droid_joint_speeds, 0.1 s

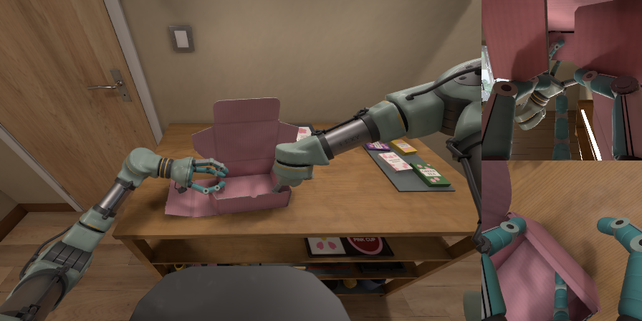R joints 110 25 -127 121 -150 87 61, 537 -160 69, 57 -19 -80, -80 -36 -48, 95, tips 0 -56 146, 48 28 146, -48 26 147. L joints 38 31 -30 93 -95 82 38, 508 55 93, 2 -97 -26, 86 15 -49, 34, tips 0 26 146, 14 -17 145, -24 -14 146. Torso joints 293. Base. Head -1 42. Camera 107 1 525, 74 -1 -67, -1 -100 0

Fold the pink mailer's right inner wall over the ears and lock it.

[-0.02, -0.03, -0.02, -0.15, 0.27, -0.13, -0.33, 0.35, 0.000, 0.000, 0.000, 0.000, 0.000, 0.000, 0.000, 0.000, 0.000, -0.01, 0.00, 0.00, 0.01, 0.00, -0.01, 0.00, 0.73, 0.000, 0.000, 0.000, 0.000, 0.000, 0.000, 0.000, 0.000, 0.000, 0.000, 0.000, 0.000, 0.00, 0.00, 0.00]
